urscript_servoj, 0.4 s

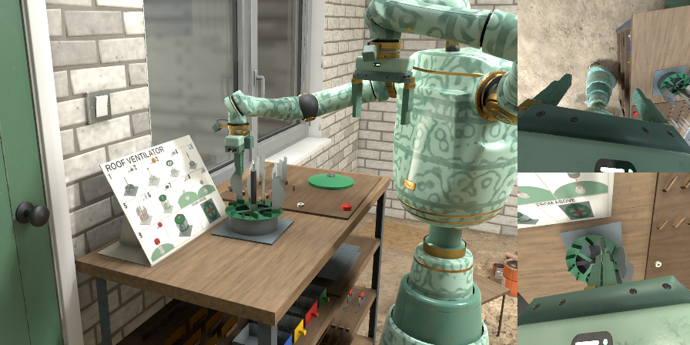R joints 70 32 -55 65 105 -125 -73, 575 -291 173, -1 -1 -100, -62 -79 1, 1. L joints 133 50 -105 102 -106 124 -147, 422 260 433, 0 0 -100, 43 -90 0, 110. Torso joints 407. Base. Camera 1010 1202 621, -30 -91 -28, -95 32 0
servoj([1.2160, 0.5516, -0.9560, 1.1355, 1.8410, -2.1806, -1.2818]) # right
rq_move(253) # right
servoj([2.3165, 0.8738, -1.8326, 1.7819, -1.8574, 2.1650, -2.5654]) # left
rq_move(0) # left
set_torso([0.407])
set_base([0.000, 0.000, 0.0000])

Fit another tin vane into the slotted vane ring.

servoj([1.2035, 0.5360, -0.9470, 1.1082, 1.8094, -2.1548, -1.3495]) # right
rq_move(255) # right
servoj([2.3147, 0.8701, -1.8333, 1.7768, -1.8574, 2.1644, -2.5669]) # left
set_base([0.000, 0.000, -0.0001])
